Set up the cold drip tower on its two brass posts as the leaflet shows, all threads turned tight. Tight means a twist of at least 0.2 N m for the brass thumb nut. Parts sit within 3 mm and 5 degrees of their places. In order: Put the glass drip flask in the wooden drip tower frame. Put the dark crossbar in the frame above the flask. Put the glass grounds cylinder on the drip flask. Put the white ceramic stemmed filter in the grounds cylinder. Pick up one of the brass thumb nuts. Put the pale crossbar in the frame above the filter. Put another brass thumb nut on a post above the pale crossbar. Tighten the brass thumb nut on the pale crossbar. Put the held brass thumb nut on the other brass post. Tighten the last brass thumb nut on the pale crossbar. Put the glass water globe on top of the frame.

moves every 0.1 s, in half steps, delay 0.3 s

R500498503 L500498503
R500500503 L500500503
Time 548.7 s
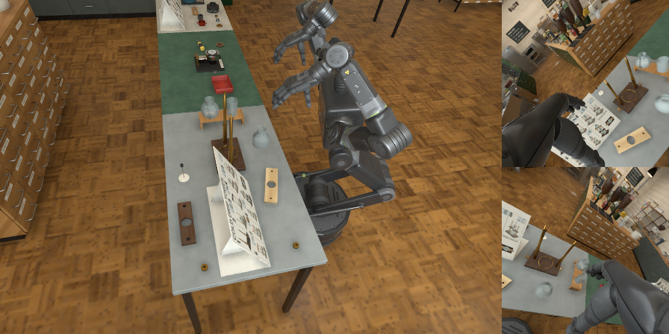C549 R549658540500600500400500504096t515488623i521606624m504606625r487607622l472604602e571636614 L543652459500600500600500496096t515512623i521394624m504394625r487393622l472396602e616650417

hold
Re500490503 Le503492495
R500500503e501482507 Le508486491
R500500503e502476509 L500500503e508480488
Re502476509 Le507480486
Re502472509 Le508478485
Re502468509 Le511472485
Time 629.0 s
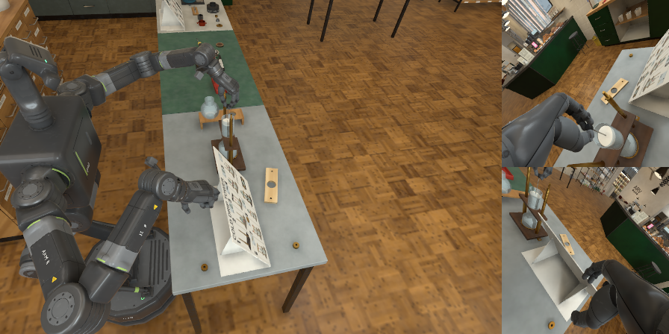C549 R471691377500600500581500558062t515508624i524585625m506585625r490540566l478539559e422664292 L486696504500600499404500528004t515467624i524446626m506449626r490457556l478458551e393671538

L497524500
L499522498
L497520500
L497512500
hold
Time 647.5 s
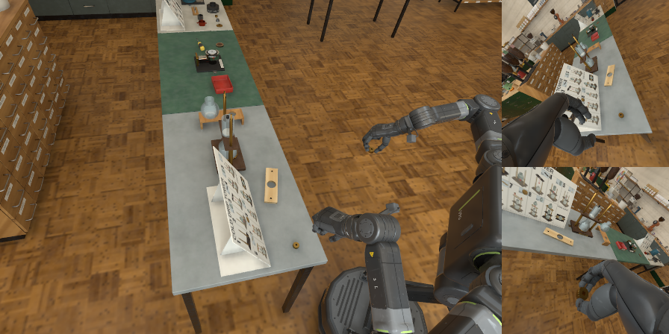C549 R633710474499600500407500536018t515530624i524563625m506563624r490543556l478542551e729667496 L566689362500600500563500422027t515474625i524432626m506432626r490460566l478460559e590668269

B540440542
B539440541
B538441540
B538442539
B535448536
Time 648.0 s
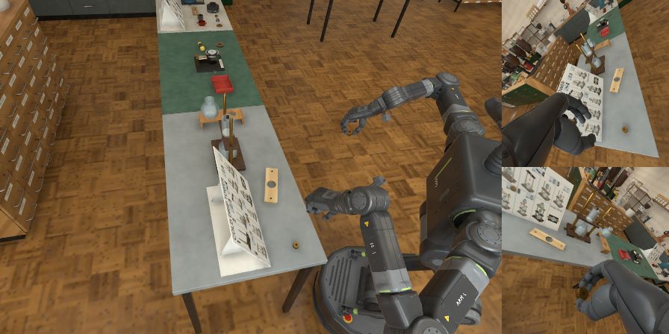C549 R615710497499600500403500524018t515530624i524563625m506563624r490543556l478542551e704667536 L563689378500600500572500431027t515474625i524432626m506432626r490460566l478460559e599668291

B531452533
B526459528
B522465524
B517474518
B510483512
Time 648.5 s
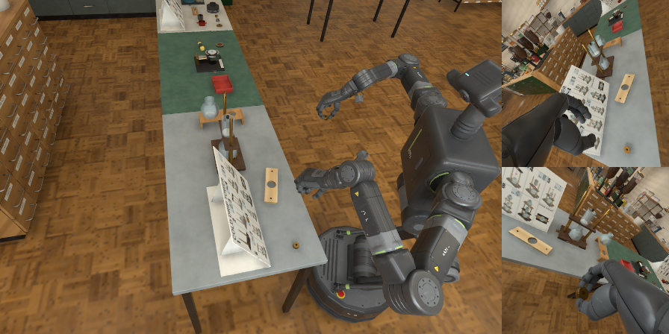C549 R593710520500600499401500511018t515530624i524563625m506563624r490543556l478542551e678667568 L557690395500600500580500441027t515474625i524432626m506432626r490460566l478460559e605668312

Rt500511497m500495498 B504493505
hold
hold
hold
hold
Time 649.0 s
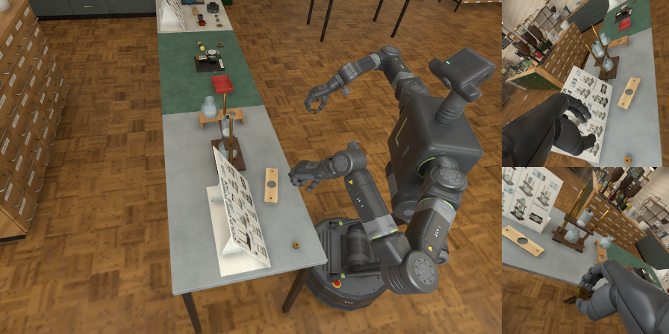C549 R584710527500600499400500507018t515530624i524563625m506563625r490543556l478542551e669667576 L554690400500600500583500444027t515474625i524432626m506432626r490460566l478460559e606668318

hold
hold
hold
hold
hold
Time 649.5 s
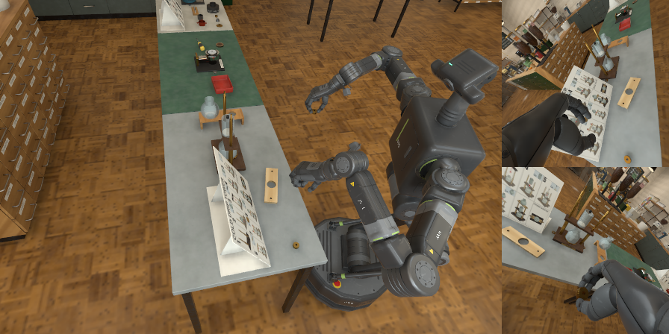C549 R585710526500600500400500507018t515530624i524563625m506563625r490543556l478542551e670667576 L555690399500600500583500444027t515474625i524432626m506432626r490460566l478460559e605668318

B502495503
B507486509
B514475517
B520465523
B525455529
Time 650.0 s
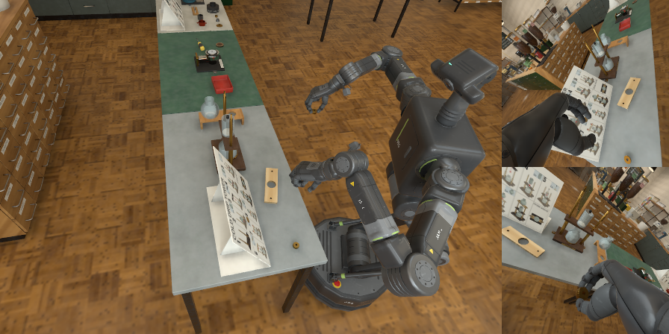C549 R584709526500600500400499506018t515530624i524563625m506563625r490543556l478542551e668667579 L555690399500600500583500445027t515474625i524432626m506432626r490460566l478460559e606668320

B529447534
B532443537
B534440539
B534440540
B533442538
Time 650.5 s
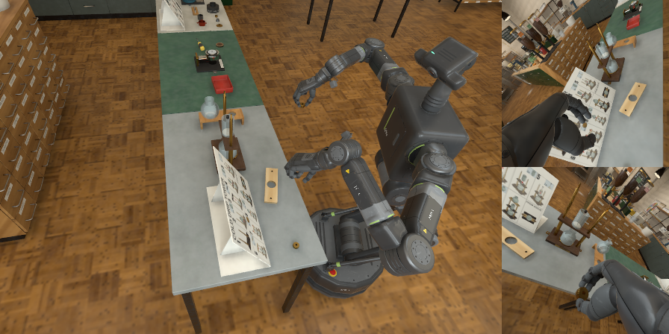C549 R567710541500600500400500497018t515530624i524563625m506563625r490543556l478542551e643667602 L550689412500600500588500453027t515474625i524432626m506432626r490460566l478460559e609668338

B531445536
B528450533
B523458528
B519466522
B512478514
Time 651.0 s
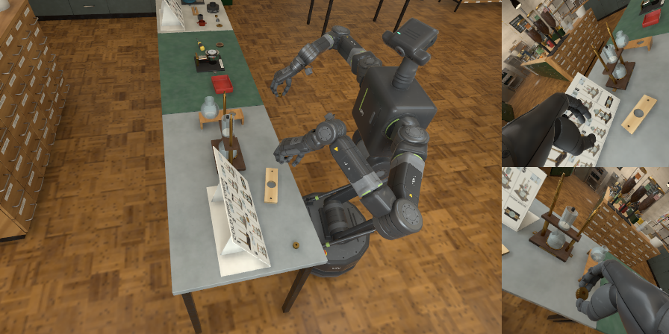C549 R538710560500600499402500482018t515530624i524563625m506563625r490543556l478542551e609667628 L541689430500600500594500466027t515474625i524432626m506432626r490460566l478460559e610668362

B506488507
hold
hold
hold
hold
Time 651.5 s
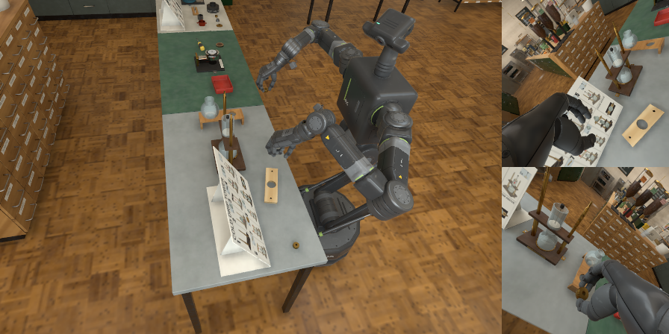C549 R529710564500600500403500477018t515530624i524563625m506563625r490543556l478542551e595667637 L537690434500600500596500471027t515474625i524432626m506432626r490460566l478460559e610668371

hold
hold
hold
hold
L501514504500498500500
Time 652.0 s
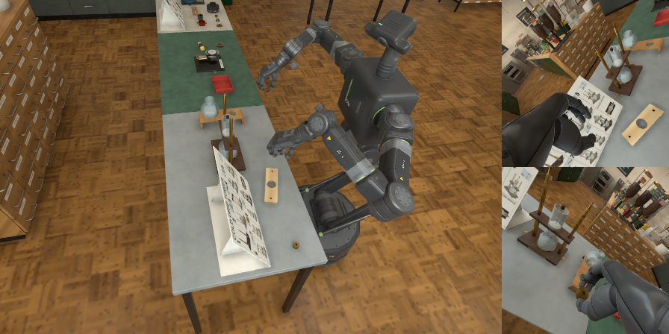C549 R529710564500600500403500478018t515530624i524563625m506563625r490543556l478542551e596667637 L537689434500600500596500471027t515474625i524432626m506432626r490460566l478460559e609668371

L499534514500496500500t500506500i500495500m500494500
L498564525500494500500t500511500i500489500m500488500
L497584534500490500500t500516500i500485500m500484500
L498598541500490500500t500517500i500483500m500483500
L499604545500488500500t500518500i500483500m500483500
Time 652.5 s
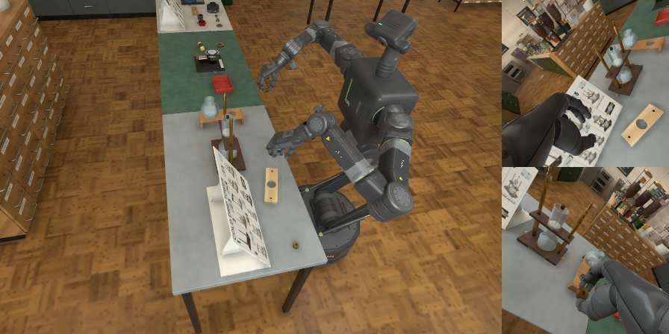C549 R529710564500600500403500478018t515530624i524563625m506563625r490543556l478542551e596667637 L537694436500600500596500473034t515478625i524429626m506429626r490460566l478460559e608670371

L501608548500490500500t500513499i500487499m500488499
L504606549500490500500
L507604549500490500500t500503500e472552523
L510604549501490502500m500499500
L509606545501490502500
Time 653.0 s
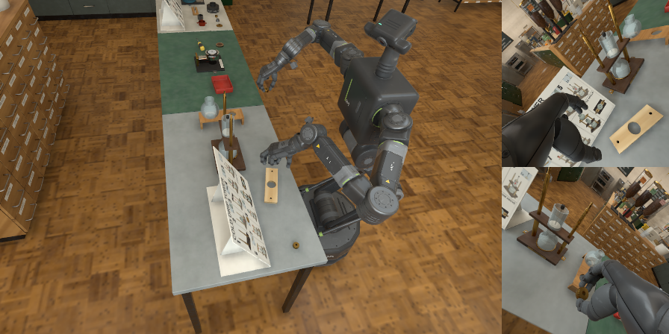C549 R529710564500600500403500478018t515530624i524563625m506563625r490543556l478542551e596667637 L537718446500600500598500481083t515502624i524404626m506404625r490460566l478460559e602681375

L506608539500490500500
L503606531500490500500
L503600526498490501500e493556532
L504580517498492501500e496542524
L502556509
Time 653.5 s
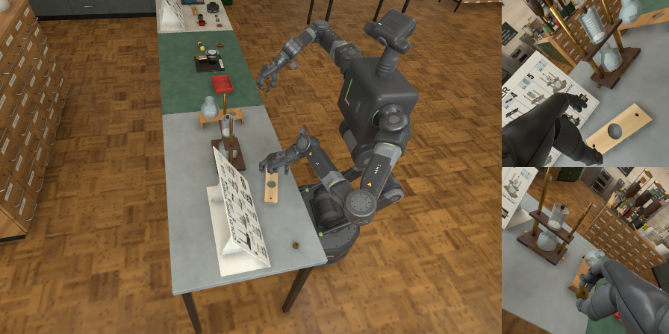C549 R529710564500600500403500478018t515530624i524563625m506563625r490543556l478542551e596667637 L539744457501600500599500489086t515504625i524402625m506403625r490460566l478460559e597696383

L500528503501498502500
L500512500
hold
hold
hold
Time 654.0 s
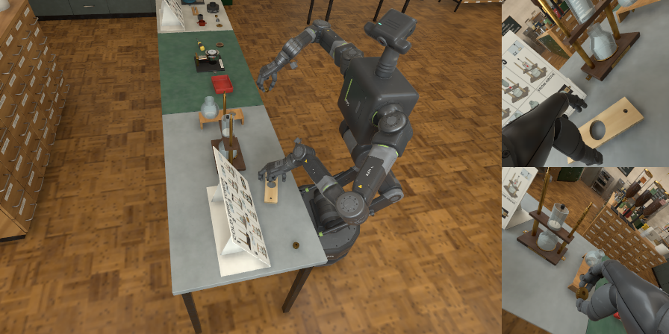C549 R529710564500600500403500478018t515530624i524563625m506563625r490543556l478542551e596667637 L539759461500600500600500494086t515504625i524402625m506403625r490460566l478460559e597703387

L500508497t500496499i499506500m500506500
L500520500
Rt502511497 L500534500t500496500i500506500m500505500
L500538500t500494500i500506500m500505500
L500534497t500494500i500506500m500505500
L502526499t500495500i500506500m500505500
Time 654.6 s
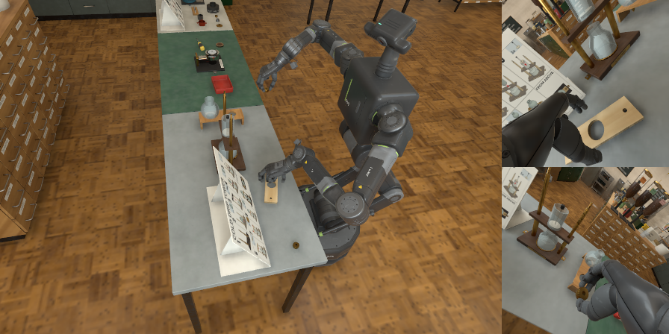C549 R529710564500600500403500478018t515530624i524563625m506563625r490543556l478542551e596667637 L539762461500600500600500494077t515500624i523408625m506408625r490460566l478460559e598705388

L500514500500500500500t500495500i500506500m500505500
Lt500495500i500506500m500505500
Lt500495500i500505500m500505500
Lt500495500i500500501m500505500
Lt500500501i500499500m500505500
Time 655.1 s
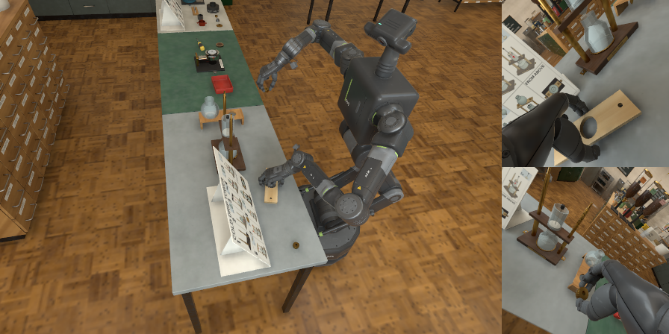C549 R529710564500600500403500478018t515530624i524563625m506563625r490543556l478542551e596667637 L539769461500600500600500494059t515491624i524418625m506416625r490460566l478460559e599707389

Lt501495500i500503500m500502500
Lt501480498i499511499m500508498r500500498l501500498
Lt502466493i499516498m500514496r500500497
Lt503463491i499518497m500517495r500500497l501500497
L500498497t503463490i499520496m499518495r500500497
Li498520496m499519495r500500497l500500498
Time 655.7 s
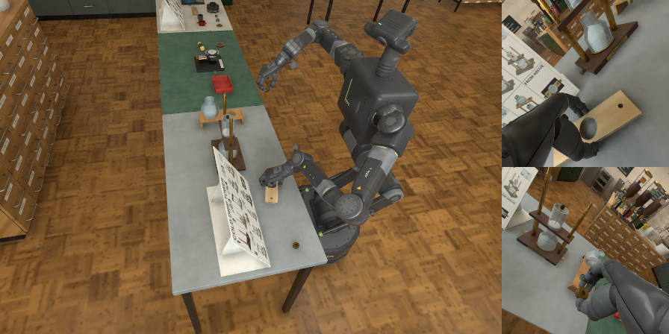C549 R529710564500600500403500478018t515530624i524563625m506563625r490543556l478542551e596667637 L539769461500600500600500494052t515487624i524420625m506420625r490460564l479460557e599707389

L500488500r500500497l500500498
L498470501r500500497l500499498
L495442509500498500500e479480499
Rt500510497 L485416523500494500500r500499497l500499498e461474509
L477398538500492500500e442474525
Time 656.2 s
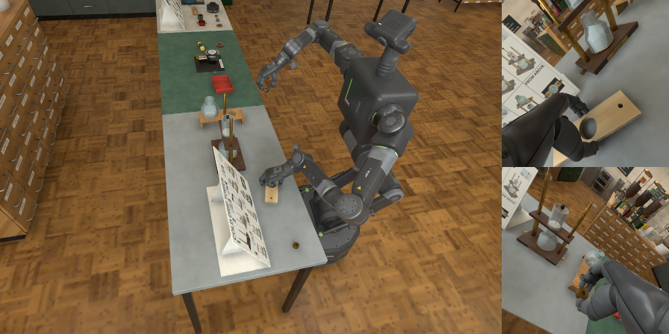C549 R529710564500600500403500478018t515530624i524563625m506563625r490543556l478542551e596667637 L539767461500600500600500494052t515487624i524421625m506420625r490460560l479460554e598707388

L473390546500490500500e434474537
L470388548499490498500r500499499l500499498
L469386550500490500500
L467390548500490500500
L466390547500490500500r499499499
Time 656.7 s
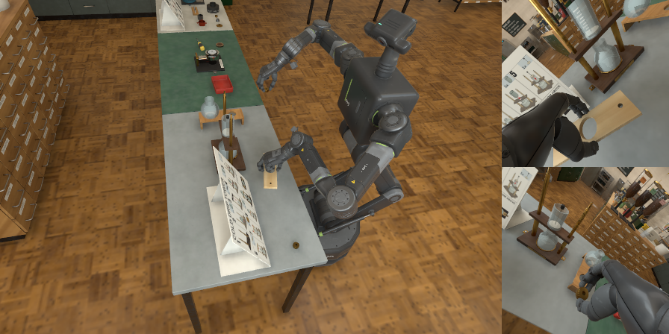C549 R529710564500600500403500478018t515530624i524563625m506563625r490543556l478542551e596667637 L534743469500600500600500501052t515487624i524421625m506420625r490459557l478459552e586700394

L463390546500492500500e430448563
L462390548500492500500e434440565
L459394547500492500500e440436568
L454392548500492500500e446420566
L452396548500492500500e453404562
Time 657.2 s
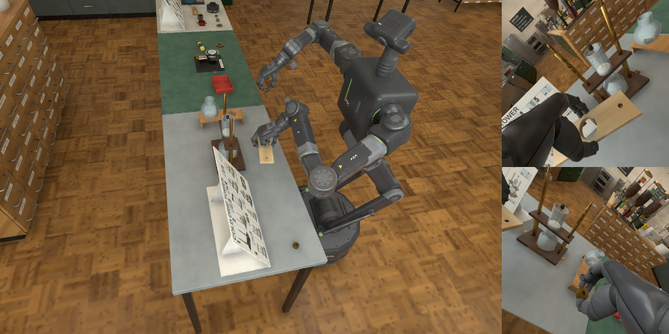C549 R529710565500600500403500478018t515530624i524563625m506563625r490543556l478542551e596668637 L524715483500600500600500509052t515487624i524421625m506420625r490458556l478458550e569690409

L448396546500492500500e462384560
L440400547501492502500e474370556
L433404545501492502500e483372561
L426410546501494502500e489398571
L418418545501494502500
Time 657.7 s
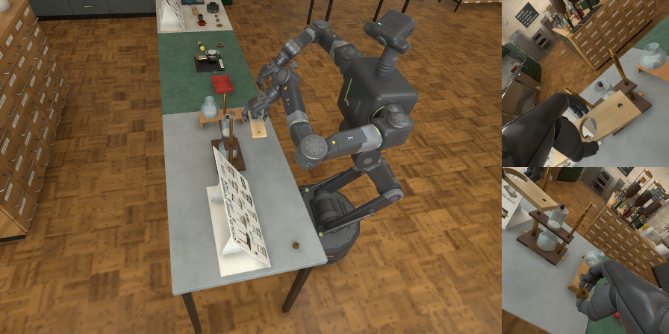C549 R529710564500600500403500478018t515530624i524563625m506563625r490543556l478542551e596667637 L510691495501600500599499516052t515487624i524421625m506420625r490458556l478458550e558666424

L413444539500492503500
L407480528500492503500e496464589
L419512515500492503500e501470570
L446530504e502482537
L476532496501498502500
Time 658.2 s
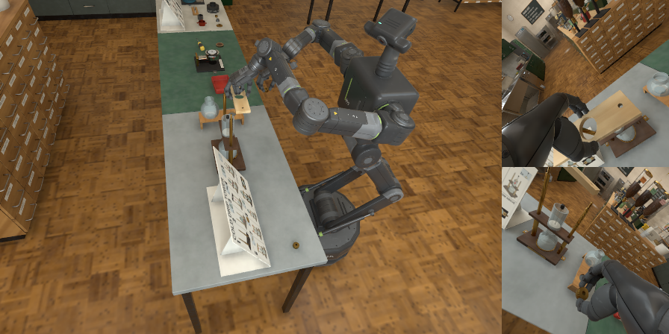C549 R529710565500600500403500478018t515530624i524563625m506563625r490543556l478542551e596667637 L492677504501600499598499521052t515487624i524421625m506420625r490458556l478458550e557649444

hold
L501508494
hold
hold
hold
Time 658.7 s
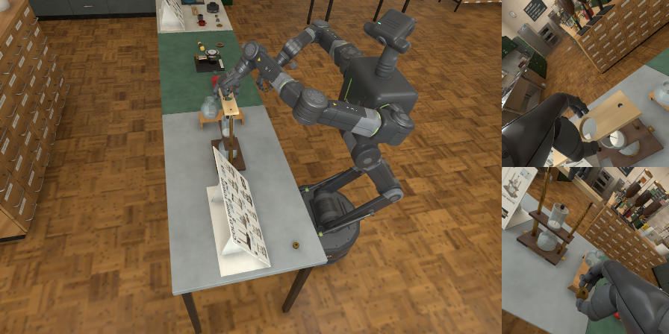C549 R529710564500600500403500477018t515530624i524563625m506563625r490543556l478542551e596667636 L484682505500600500597500523052t515487624i524421625m506420625r490458556l478458550e557647448

hold
L505496496
L506496495
hold
hold
hold
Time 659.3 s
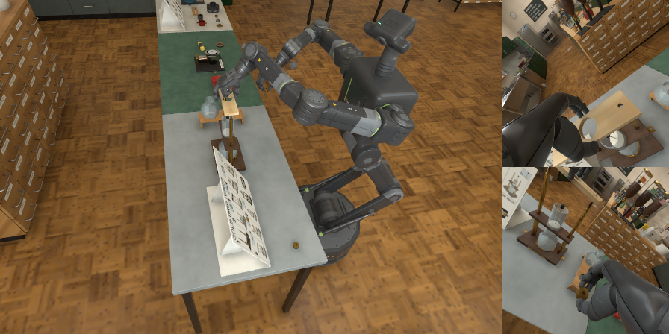C549 R529710565500600500403500478018t515530624i524563625m506563625r490543556l478542551e596667636 L485683505500600500597500523052t515487624i524421625m506420625r490458556l478458550e557647448

hold
L502502499
L502506499
L502510499
L504510499
L503510497
L503510497
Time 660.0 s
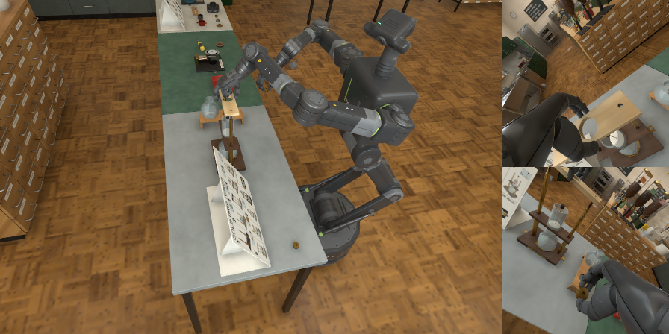C549 R529710564500600500403500478018t515530624i524563625m506563625r490543556l478542551e596667636 L485684505500600500597500523052t515487624i524421625m506420625r490458556l478458550e557648447

L502510499
L504510499
L504510499
L503510497
L502510499
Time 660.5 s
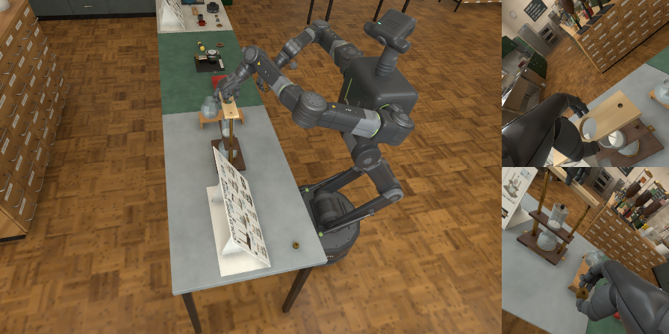C549 R529710564500600500403500478018t515530624i524563625m506563625r490543556l478542551e596667636 L484687505500600500597500523052t515487624i524421625m506420625r490458556l478458550e556650447

L502510499
L503510497
L503510497
L503506497
hold
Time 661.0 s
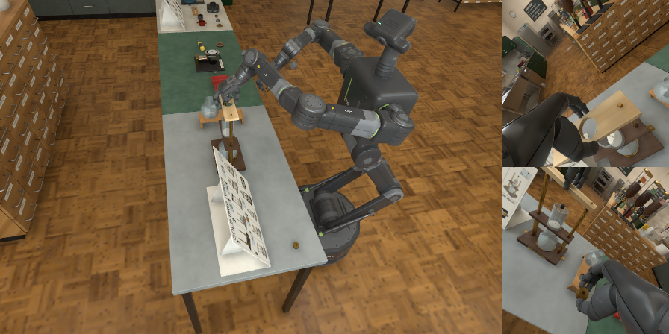C549 R529710564500600500403500478018t515530624i524563625m506563625r490543556l478542551e596667636 L485690505500600500597500523052t515487624i524421625m506420625r490458556l478458550e556652446

hold
Lt501473495i499514498m500513497
Lt500492500i500504500m500504500
Lt500501500i500499500m500499500
Lt500501500i500499500m500499500
Lt500501500i500498500m500498500
Lt500502500i500498500m500498500
Lt500506500i500494500m500494500r500501502l500501501
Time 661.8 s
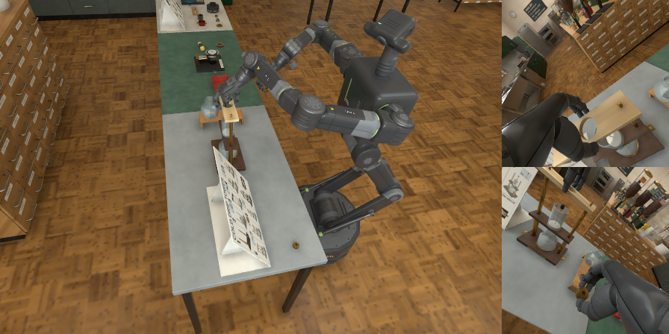C549 R529710564500600500403500478018t515530624i524563625m506563625r490543556l478542551e596667636 L485691505500600500597500523055t515490624i524419625m506419625r490458556l478458550e556652446

Lt500508500i500490500m500490500r500501504l500501503
Lt500506500i500494500m500493500l501502506
Lt500502500m500497500r500501506l501501504
hold
Lr500501505l500500502
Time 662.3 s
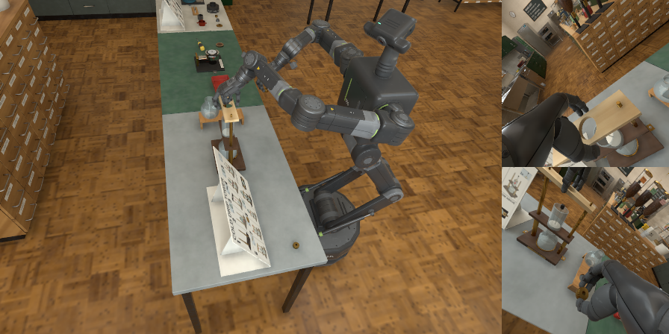C549 R529710564500600500403500478018t515530624i524563625m506563625r490543556l478542551e596667636 L485692505500600500597500523073t515497625i524410626m506409625r490459559l478460554e556652446

Lr500500502
Lr500500502l500500502
L503494497
L503478497501498502500
L505456493501496502500l501500501
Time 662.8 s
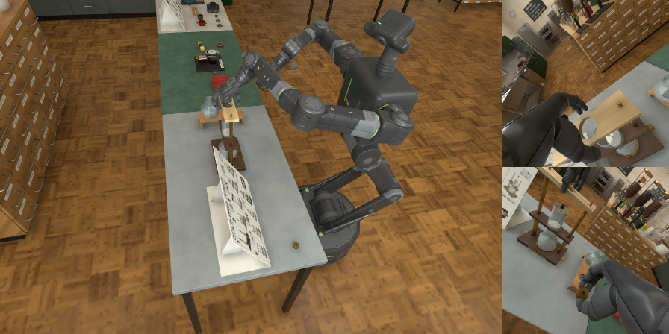C549 R529710564500600500403500478018t515530624i524563625m506563625r490543556l478542551e596667636 L485691505500600500597500523073t514497625i524410625m506409625r490460566l478460558e556652446

L509432480500486500500
L518420459500476500500l500501501
L535436429500472500500l500501501e511462457
L550466407500472500500e516472419
L559498393500476500500
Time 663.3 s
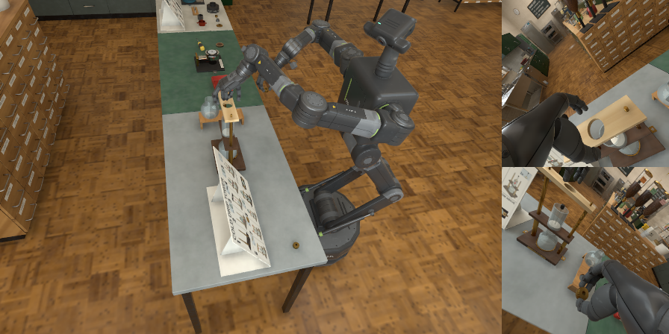C549 R529710565500600500403500478018t515530624i524563625m506563625r490543556l478542551e596667636 L486681501500600500595500531073t515497625i524410625m506409625r490460566l479460559e557647446

L562514396500482500500
L563530398500486497500
L563536401500490497500
L563542403500490497500
L564546405499492498500e544524403
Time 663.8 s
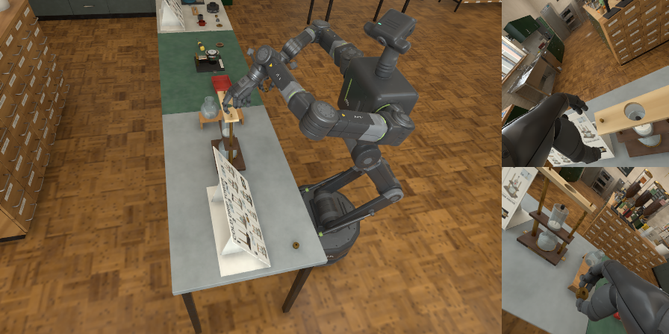C549 R529710564500600500403500477018t515530624i524563625m506563625r490543556l478542551e596667636 L499679478499600500588501548073t515497625i524410625m506409625r490460566l478461560e562645423

L562548406499492498500e548524411
L562550406499494498500e555528410
L562552406500494497500e562530415
L562554406500494497500
L559554409
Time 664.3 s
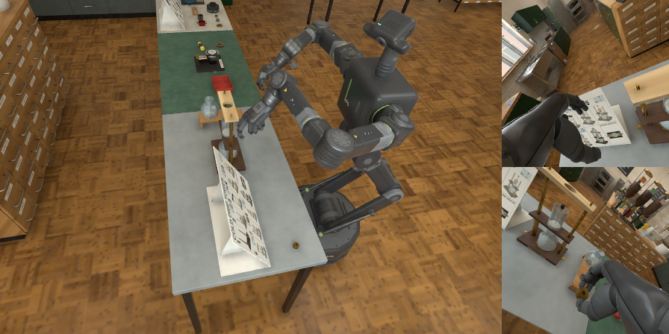C549 R529710564500600499403500478018t515530624i524563625m506563625r490543556l478542551e596667637 L513690456499600500584501554073t515497625i524410625m506409625r490460566l478461560e572652399

L559556409500496500500
L559556412500494500500
L560558413500494500500
L559562414499494498500
L557564416499494498500e598522449
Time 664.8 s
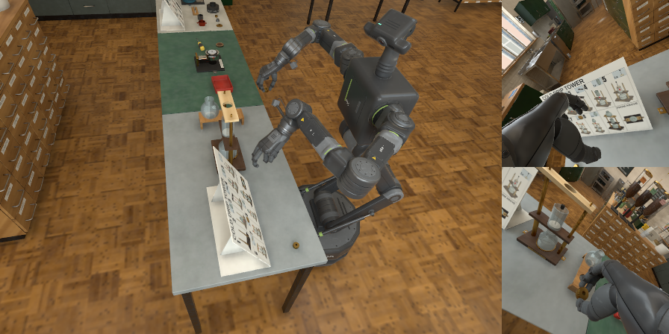C549 R529710564500600499403500478018t515530624i524563625m506563625r490543556l478542551e596667637 L527704434500600500582500558073t515497625i524410625m506409625r490460566l478461560e590660381

L556566417500494500500
L556566420500494500500
L556570420
L554574421500494500500
L552578425500494500500
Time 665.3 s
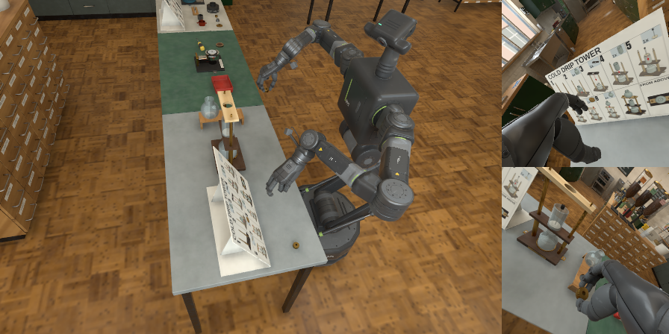C549 R529710564500600500403500478018t515530624i524563625m506563625r490543556l478542551e596667637 L541720413500600500579500562073t515497625i524410625m506409625r490460566l478461560e614667369

L550580429500494500500
L549584433500494500500
L547588438500494500500
L542590444500494500500
L537588451500494500500
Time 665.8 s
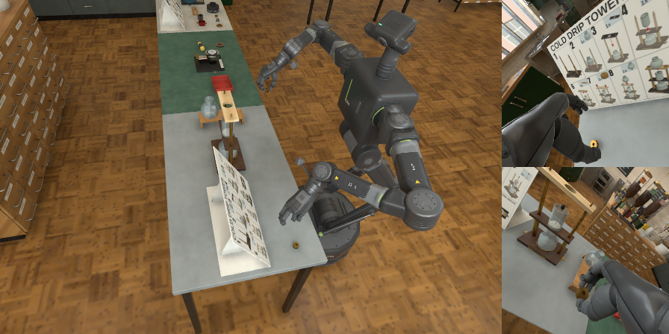C549 R530709564500600500403500478018t515530624i524563625m506563625r490543556l478542551e596667637 L554739395500600500576500565073t515497625i524410625m506409625r490460566l478461560e635669366

L526570468
L514550483
L503524495
hold
hold
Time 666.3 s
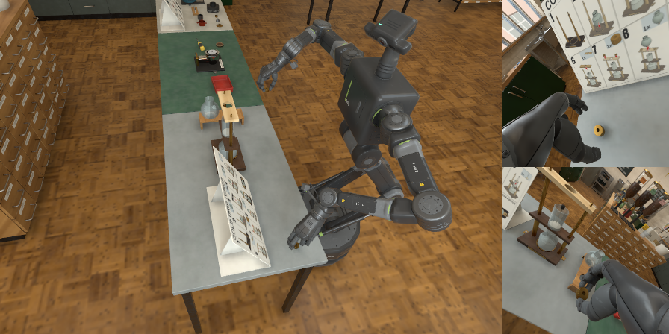C549 R530709564500600500403500478018t515530624i524563625m506563625r490543556l478542551e596667637 L562758385500600501574500568073t515497625i524410625m506409625r490460566l478461560e639671366

hold
hold
L498500501
L497500503
L497500503
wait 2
L497510500t500499500i500502500m500502500
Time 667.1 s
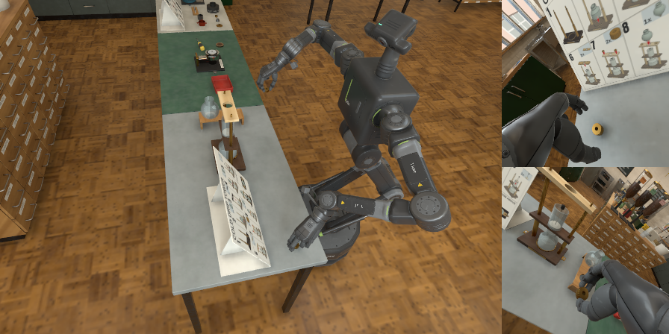C549 R530709564500600500403500478018t515530624i524563625m506563625r490543556l478542551e596667637 L562759385500600500574500568073t515497625i524410625m506409625r490460566l478461560e639671366

L497522500t500496500i500505500m500505500
L497534500m500505500
L497538500t500496500i500505500m500505500
L498536501t500496500i500505500m500505500
L498528501t500496500i500505500m500505500e480506501
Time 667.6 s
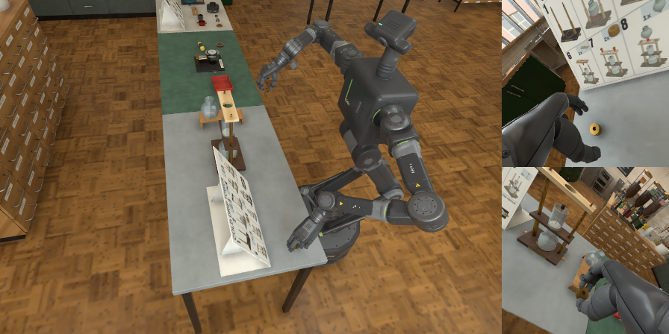C549 R530709564500600500403500478018t515530624i524563625m506563625r490543556l478542551e596667637 L561764385500600500574500568065t515494625i524415625m506414625r490460566l478461560e636672366

L498514501t500496500i500505500m500505500
Lt500496500i500505500m500505500
L500500500t500496500i500505500m500505500
Lt500496500i500505500m500505500
Lt500496500i500505500m500505500
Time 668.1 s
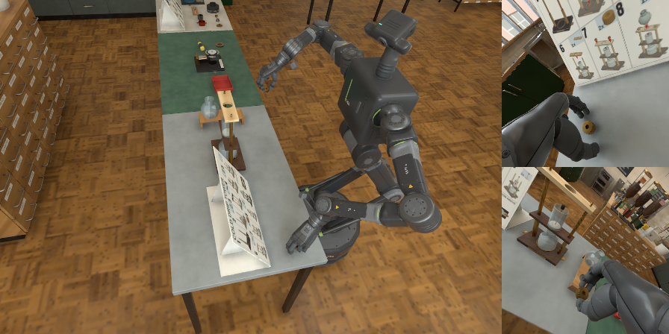C549 R529709564500600500403500478018t515530624i524563625m506563625r490543556l478542551e596667637 L561768385500600500574500568052t515489625i524422625m506421625r490460566l478461560e633674367

Lt500496500i500505500m500505500
Lt500495500i500505500m500505500
Lt500495500i500505500m500505500
Lt500495500i500505500m500505500
Lt500495500i500506500m500505500
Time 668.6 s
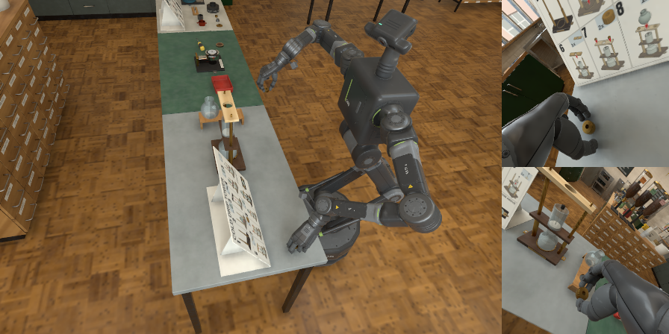C549 R529710564500600500403500478018t515530624i524563625m506563625r490543556l478542551e596667637 L561769385500600500574500568038t515483625i524430626m506429625r490460566l478461560e633674367

Lt500495500i500506500m500505500
Lt500495500i500506500m500505500
Lt500494500i500506500m500505500
Lt500494500i500506500m500505500
Lt500497499i500502499m500501499
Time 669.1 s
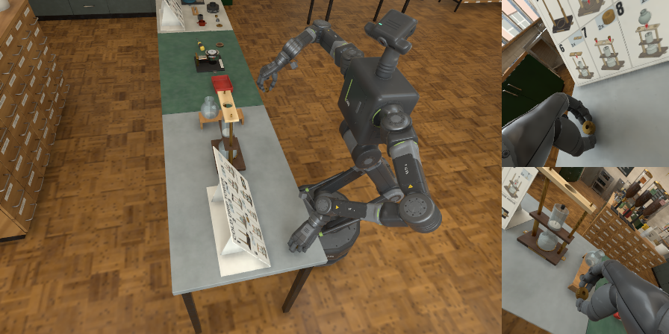C549 R529710564500600500403500478018t515530624i524563625m506563625r490543556l478542551e596667637 L561769385500600500574500568022t515475625i524439626m506437626r490460566l478461560e633674367

Lt501493498i499503498m500503498r500500499l501500499
Lt501488496i499505497m500505497r500500497l501500497
Lt501487497
L500496500i499506498m500506498r500500497l501500497
L500480500r500500497
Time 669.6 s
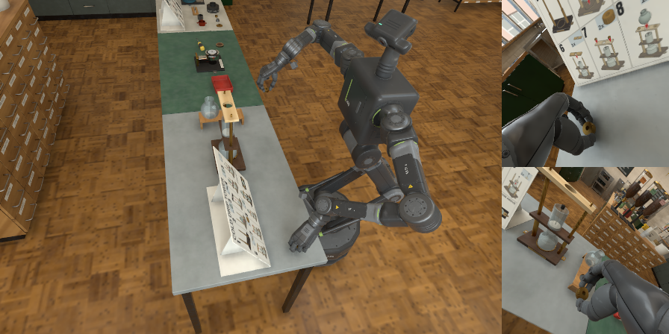C549 R529710564500600500403500478018t515530624i524563625m506563625r490543556l478542551e596667637 L561769385500600500574500568018t515473624i524441625m506439625r490460565l479461558e633674367

L497460503l501500498
L492434512500502500500r500500497l500500498
L485418523500506500500
L471410540500508500500r500499497l500500498
L458414556500508500500
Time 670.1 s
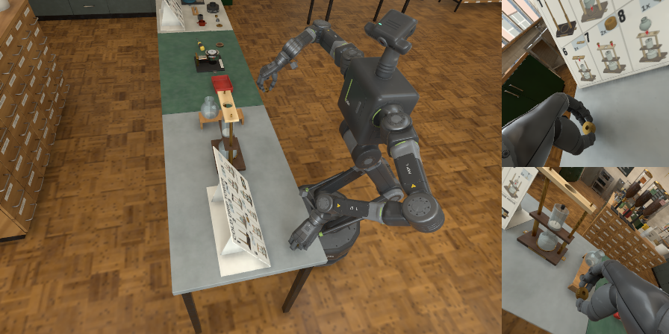C549 R529710564500600500403500478018t515530624i524563625m506563625r490543556l478542551e596667637 L561762386500600500574500568018t515472624i524441625m506439625r490460561l479461555e636672366

L448418569499508498500
Rt502510498i499495499m500496499 L445422572499506498500r500499498l500499499
L444424573500506500500e427496506
L445424575500508500500e421490511
L445424575500508500500r499498499l500499499e416486515
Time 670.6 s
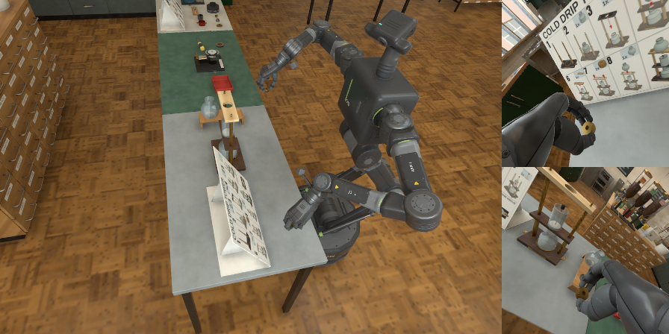C549 R529710564500600500403500478018t515530624i524563625m506564625r490543556l478542551e596667637 L550740401500600500578500563017t515472624i524441625m506439625r490459557l479460552e629671367

L445426575500506500500e410486523
L445428575500506500500e411480525
L443424576500508500500
L445426575500508500500
L445426575500506500500
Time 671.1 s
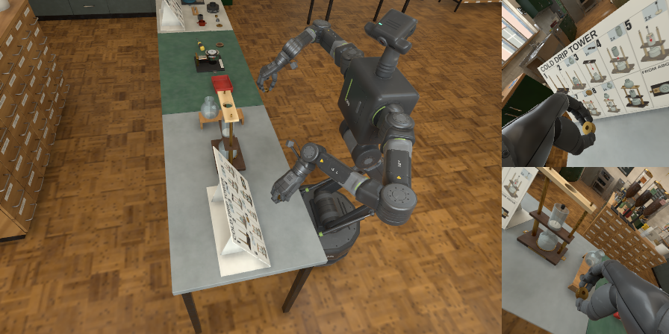C549 R529710564500600500403500478018t516530624i523563625m506564625r490543556l478542551e596667637 L537722419500600500582500558017t515472624i524441625m506439625r490457556l478459551e609668371

L445430575500506500500
L445428577500508500500
L446428576500508500500e428460557
Rt500510497i499494498m500495498 L446428576501508502500
L445430575501506502500
